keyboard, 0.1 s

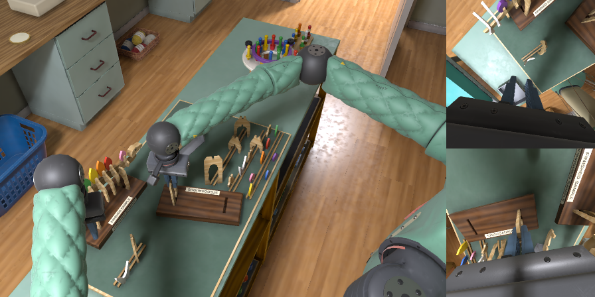R -151 941 728, 1 100 8, -99 0 14, 6. L -306 793 465, 0 100 0, 97 0 26, 20. Camera 1069, 0 73 68, 100 0 0

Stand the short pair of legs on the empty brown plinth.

R> f2 w2 k1 x6
